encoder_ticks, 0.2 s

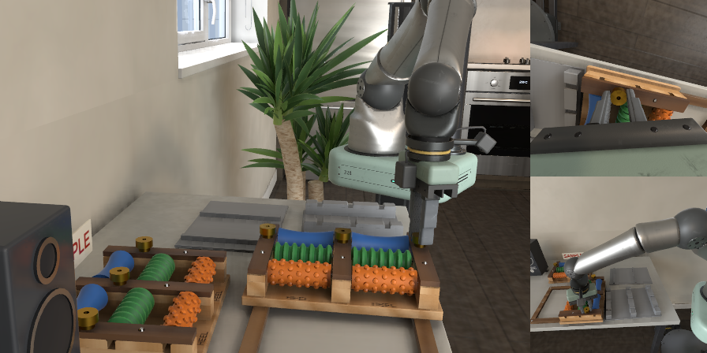R joints -51 52 -30 74 27 61 58, 570 347 92, 0 0 -100, 66 75 0, 24. Torso joints 477. Base. Camera 1411 676 409, -77 -58 -26, -61 80 2
1472,2635,1702,2890,2353,2747,2713,24,477,0,0,2048

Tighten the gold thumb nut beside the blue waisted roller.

1436,2653,1633,2893,2416,2761,2978,0,477,0,0,2048
